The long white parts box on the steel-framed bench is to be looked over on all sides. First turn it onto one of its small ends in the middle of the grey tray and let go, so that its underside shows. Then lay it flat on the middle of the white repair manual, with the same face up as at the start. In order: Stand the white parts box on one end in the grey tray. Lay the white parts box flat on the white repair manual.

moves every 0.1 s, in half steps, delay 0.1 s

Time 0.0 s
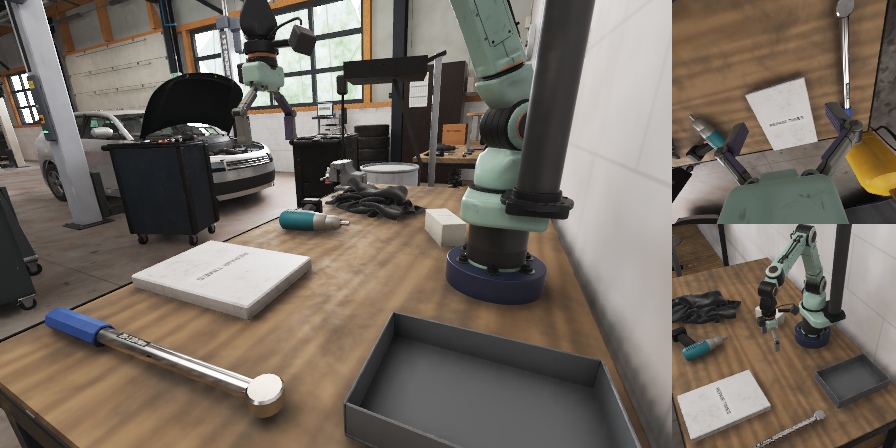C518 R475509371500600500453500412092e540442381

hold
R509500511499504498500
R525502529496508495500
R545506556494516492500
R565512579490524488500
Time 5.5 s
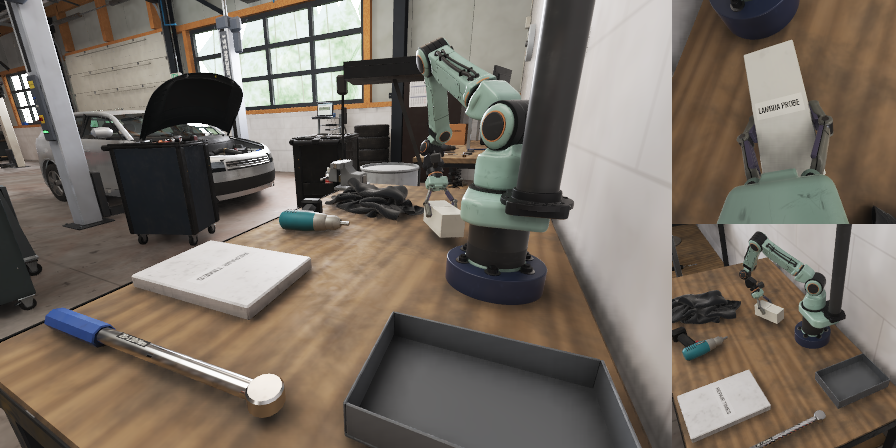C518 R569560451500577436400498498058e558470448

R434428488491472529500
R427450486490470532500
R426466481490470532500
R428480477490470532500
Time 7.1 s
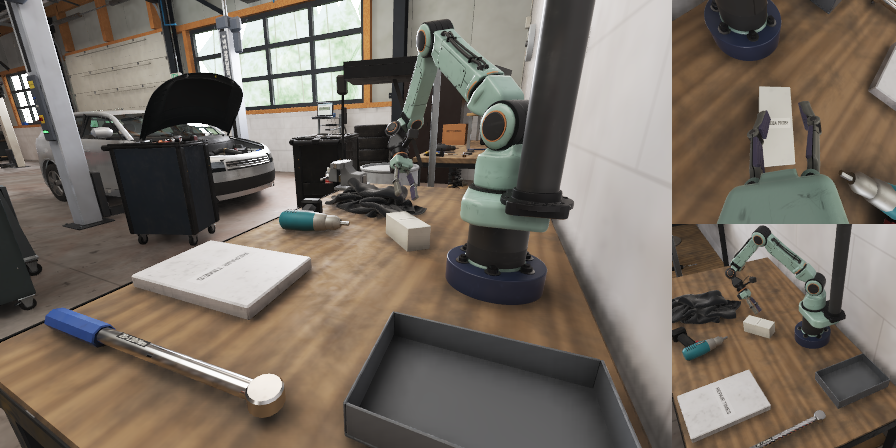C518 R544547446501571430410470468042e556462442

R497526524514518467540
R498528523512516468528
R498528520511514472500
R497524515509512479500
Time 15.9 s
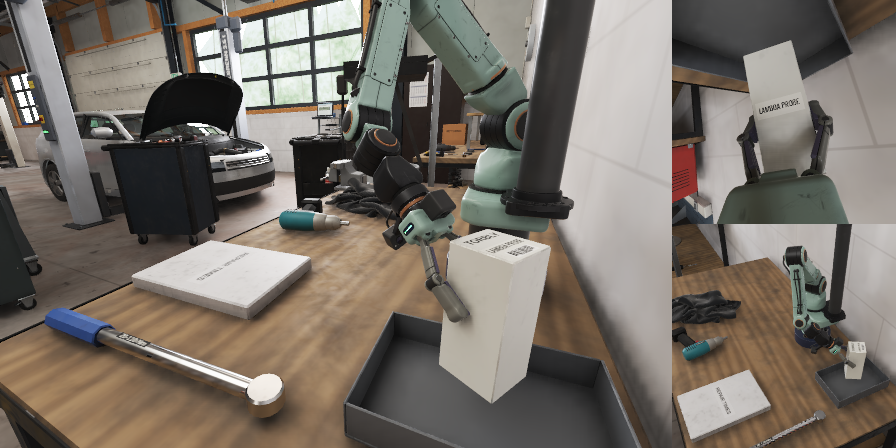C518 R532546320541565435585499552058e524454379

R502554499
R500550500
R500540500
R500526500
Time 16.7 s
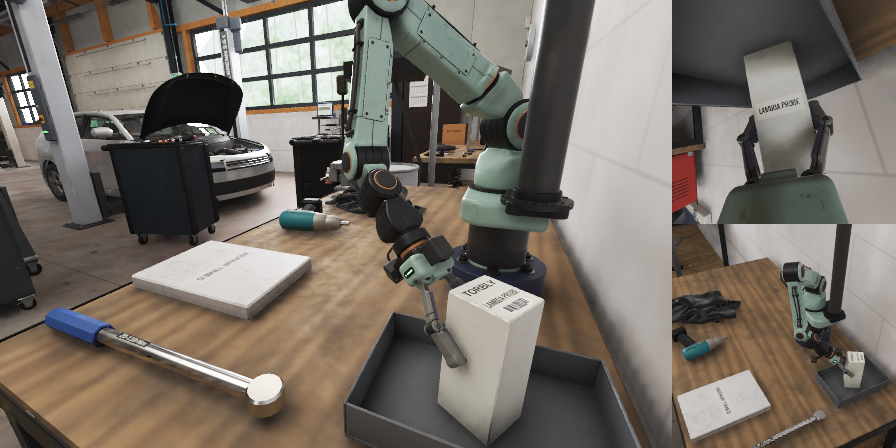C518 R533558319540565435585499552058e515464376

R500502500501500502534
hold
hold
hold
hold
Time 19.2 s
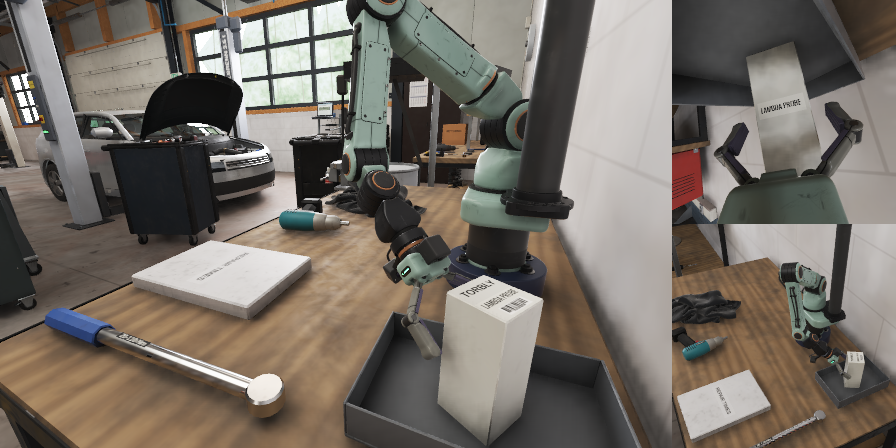C518 R532558320539564433587500550092e515465377

hold
R500500500500500500460
R500500500500500500460
R500500500500500500460
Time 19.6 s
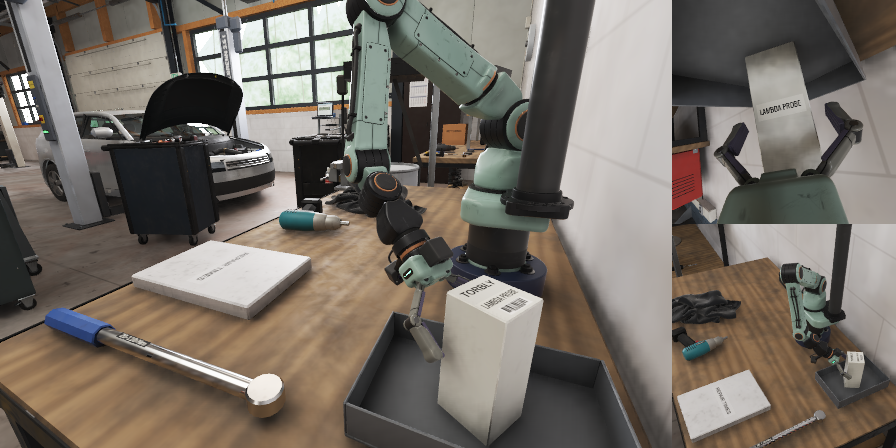C518 R532558320539564433587500550090e514465377

R500500500500500500461
hold
hold
hold
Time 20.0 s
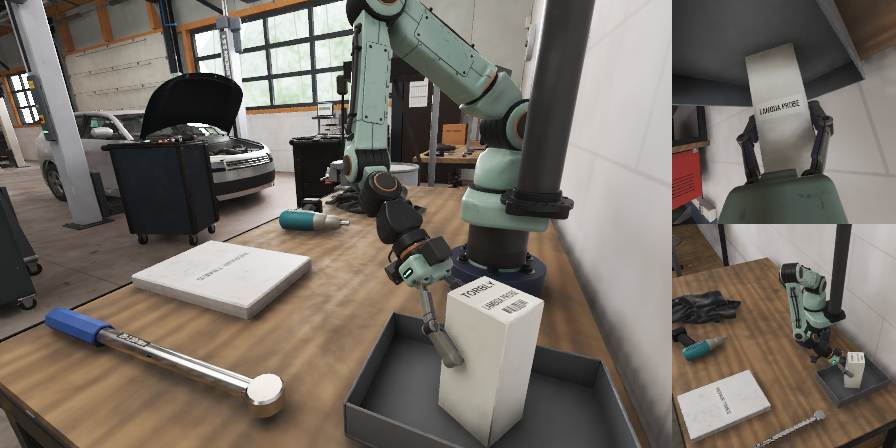C518 R532558320539564433586500550059e514465377

hold
R498482501501500502500
R494460505504500502500
R480432517508498506500
R466420531512496511500
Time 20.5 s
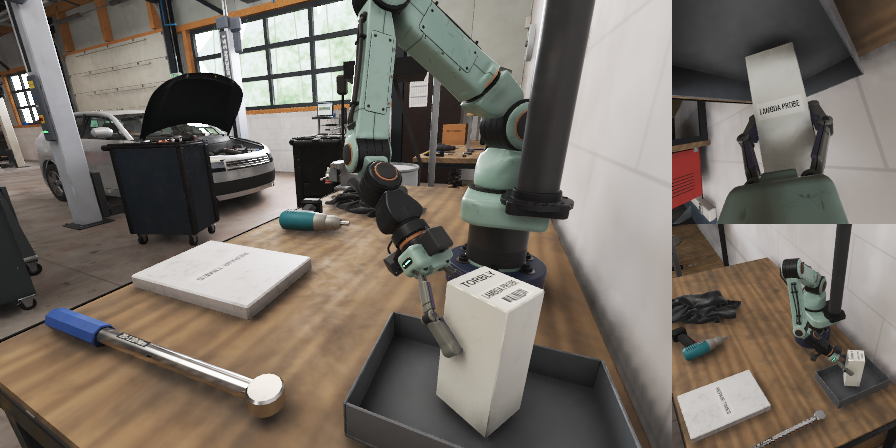C518 R532554320538565434587500550058e517462377

R445420550518494518500
R430432563525492523500
R418450573529490528500
R413466577532490531500
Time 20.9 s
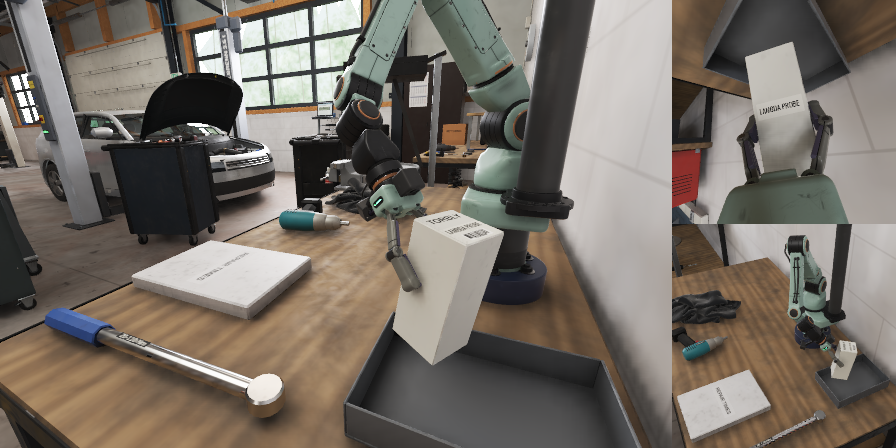C518 R522540329532577445584504554058e531448382

R413482580532490531500
R413494580532490531500
R413502580532490531500
R412504578532490531500
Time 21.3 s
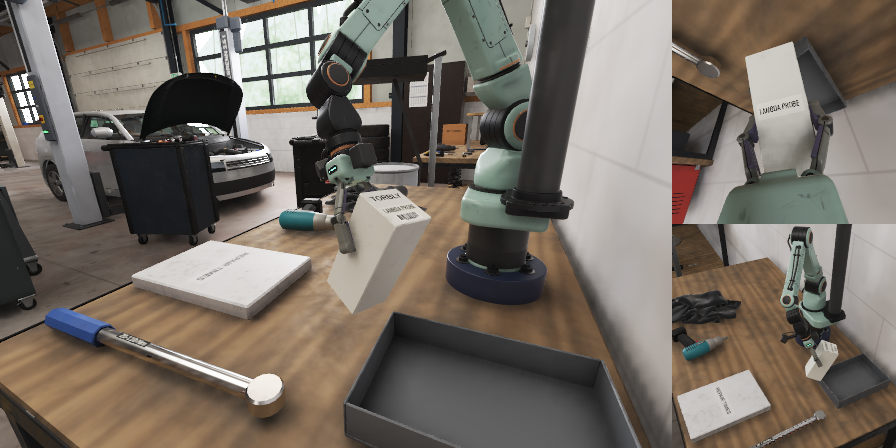C518 R506537344519591463580508560058e538443383

R412504578533490530500
R412506578534490531500
R413508580534490531500
R413510580533490532500
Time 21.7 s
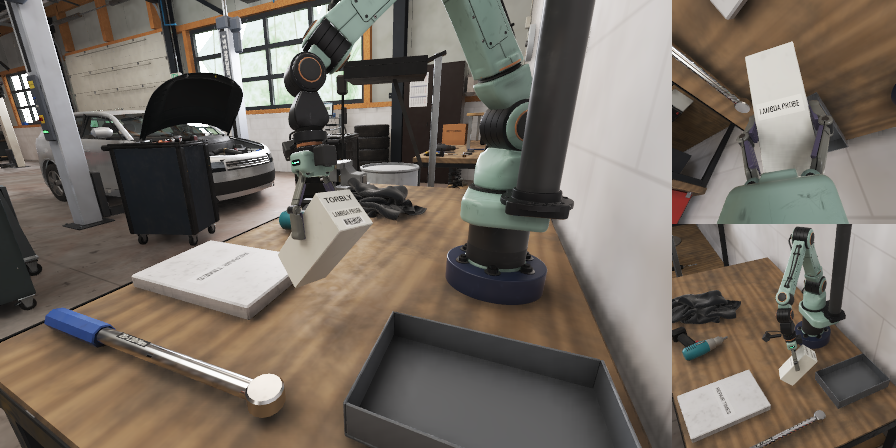C518 R490538358503598483574510567058e538443382

R410512579532490531500
R410514579532490531500
R410514579533488532500
R411516581533488532500
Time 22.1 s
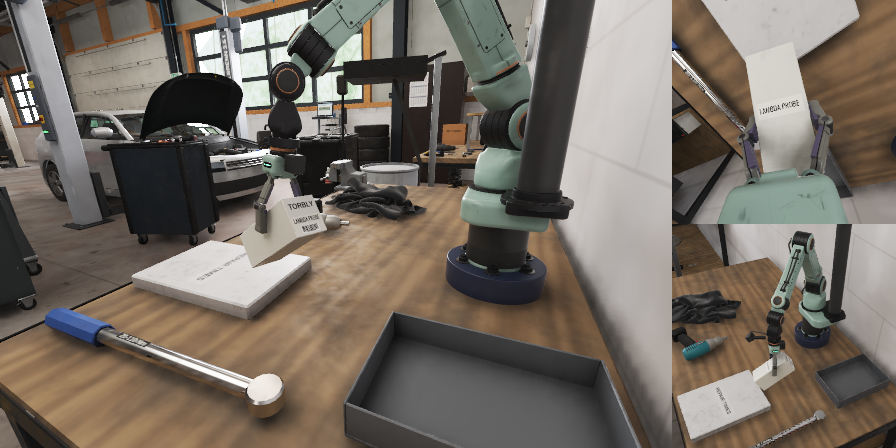C518 R475540372484599502568510573058e534446379

R411518581534490531500e462532477
R412520578534490531500
R412524578534490531500
R414530578532488531500
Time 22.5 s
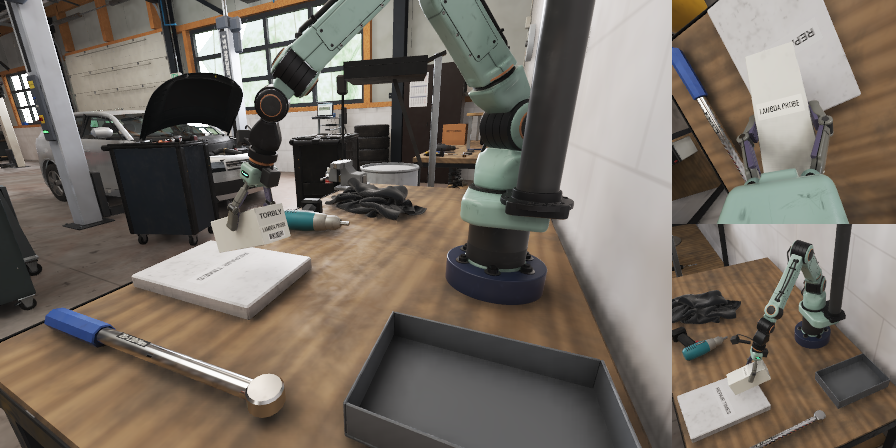C518 R459543386465592520562506578058e528451376

R419534575530490529500
R428536564526490525500
R448538547521494519500
R466536531513496512500
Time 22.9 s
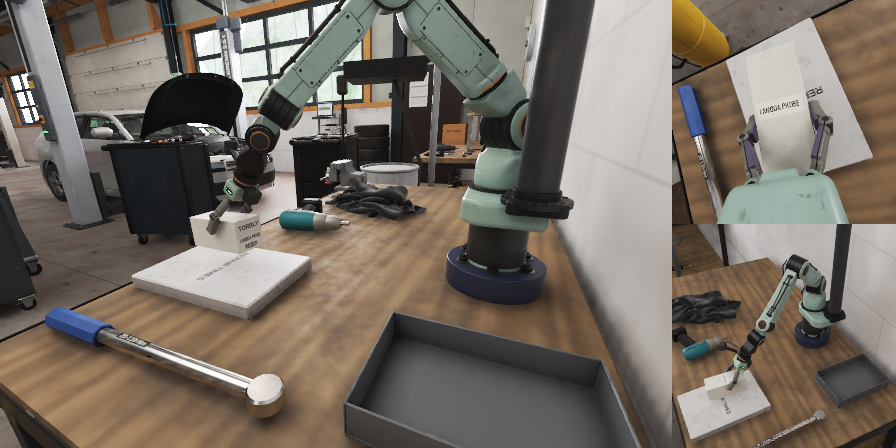C518 R445549399450580532556502583058e519460374

R483526514
R492512506503498503500
hold
hold
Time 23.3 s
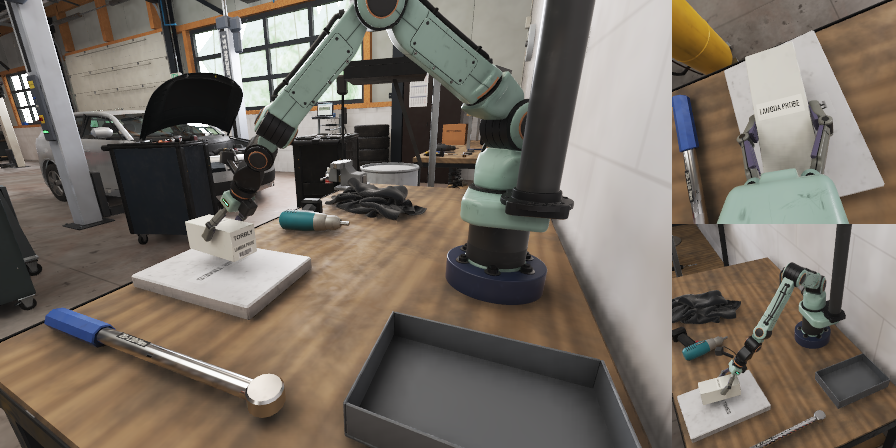C518 R442552402446576535555501583058e515465374

hold
R500516497502500499500
R498532494
R498542494502498499500
R499538496
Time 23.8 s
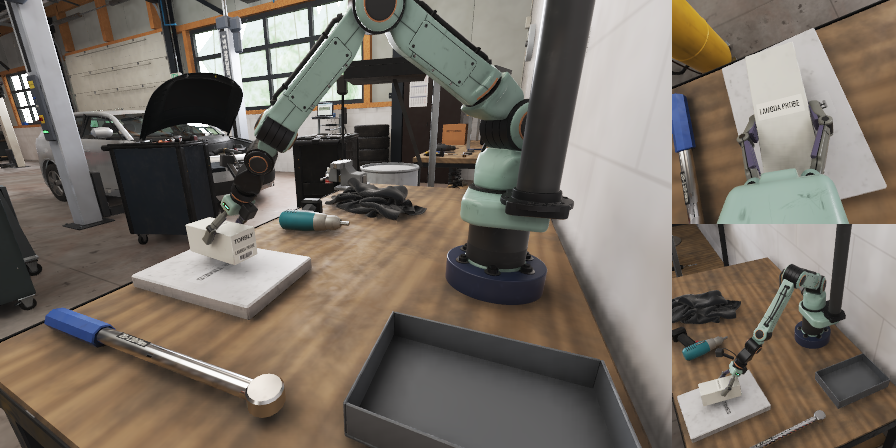C518 R442554402446577535555500583058e514467373

R500528500
R500518500
R500508500
hold
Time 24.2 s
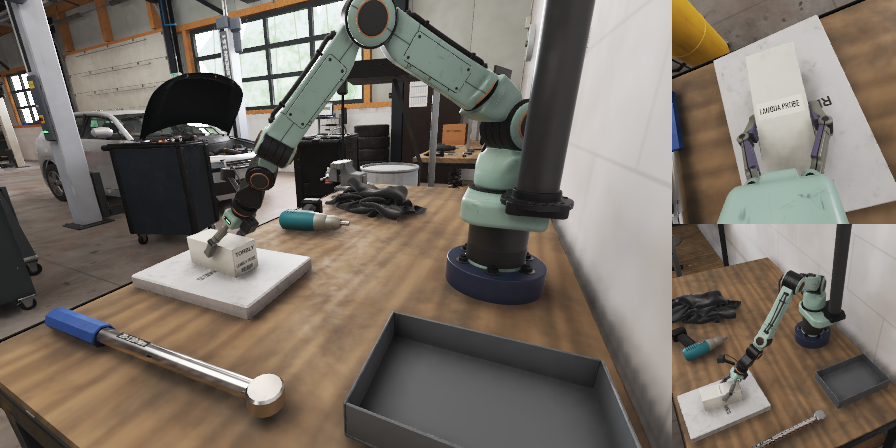C518 R441561401446577535554500584058e511471373

hold
R502504499500500500534
hold
hold
hold
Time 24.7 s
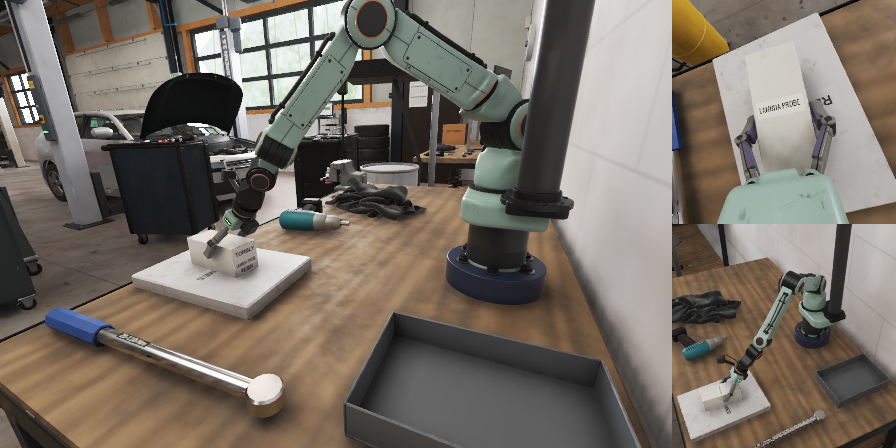C518 R441561401446577535554500584069e511471373

hold
hold
R503488497
R509468495
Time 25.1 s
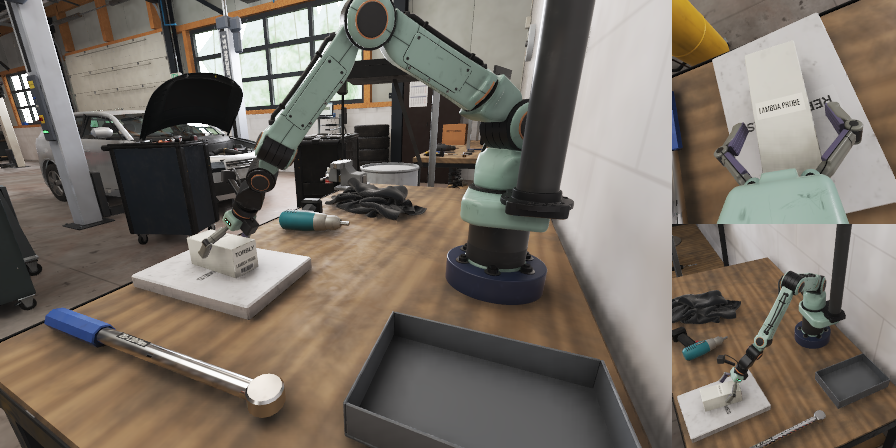C518 R441561401446577535554500584092e511471373

R517440489
R525416484
R530400480
R533394480
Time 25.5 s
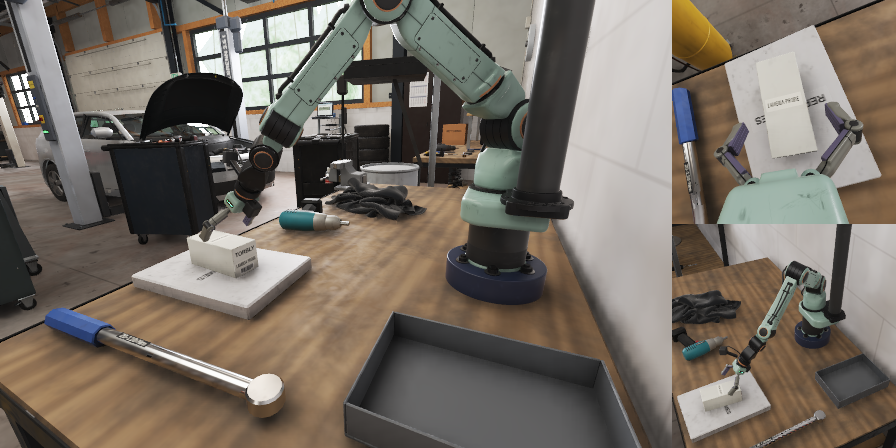C518 R445550399446576535554500584092e516464372

R531402481
R525418484
R517444489
R509470495
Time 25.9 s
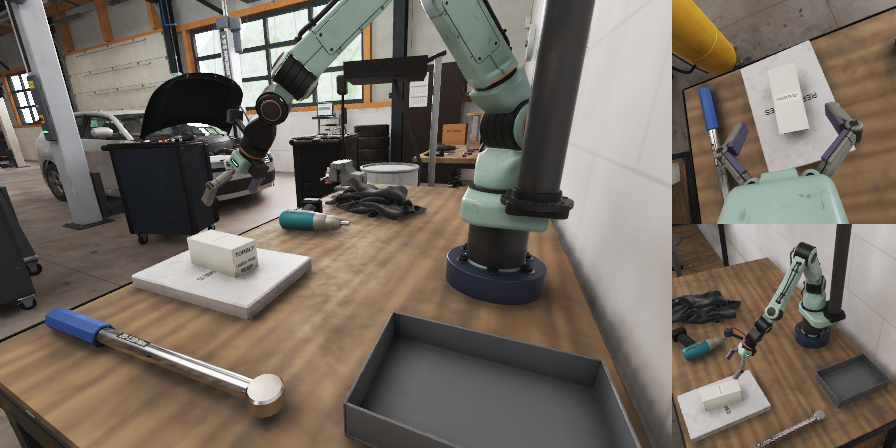C518 R450533395446577535554500584092e528452372

hold
hold
hold
hold
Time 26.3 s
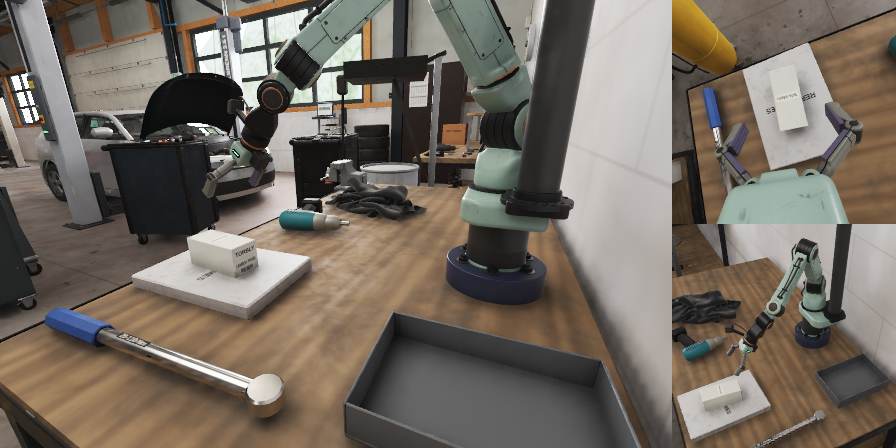C518 R451531395446577535554500584092e530450373

hold
hold
hold
hold
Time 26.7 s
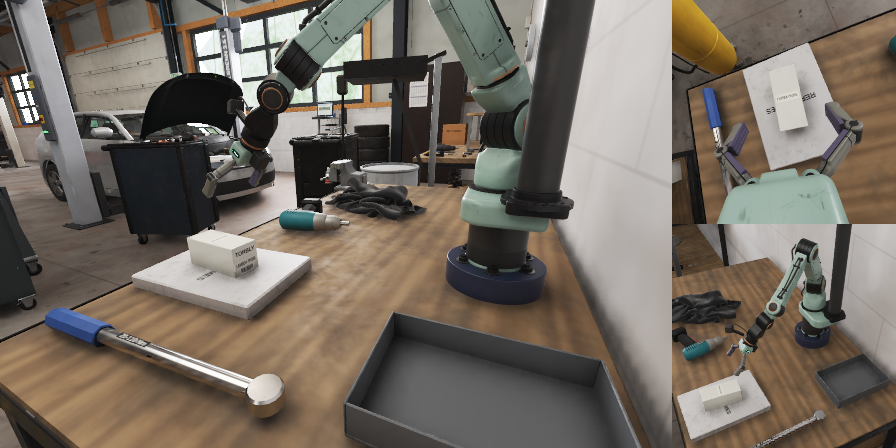C518 R451531395446577535554500584092e530450373

hold
hold
hold
hold
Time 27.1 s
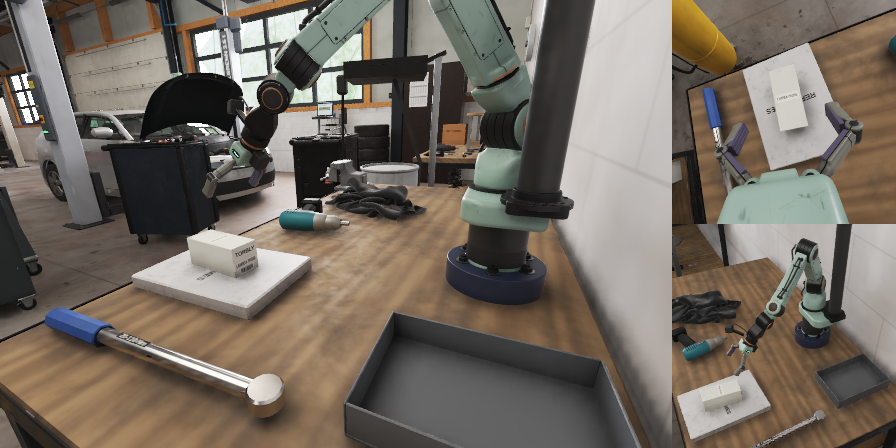C518 R451531395446577535554500584092e530450373

done
